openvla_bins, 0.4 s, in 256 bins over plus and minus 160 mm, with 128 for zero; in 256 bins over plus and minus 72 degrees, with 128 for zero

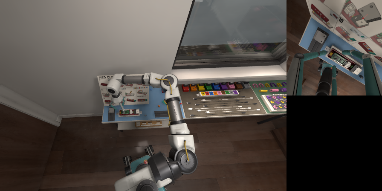R -195 112 997, 0 58 82, 99 -10 7, 63, tips 0 -38 199, 33 19 199, -33 19 199. Base. Head -22 60. Camera 1005, 0 -49 -87

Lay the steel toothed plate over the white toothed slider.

73 135 141 124 154 161 94 128 128 128 128 128 128 128 128 128 128 128 128 128 128
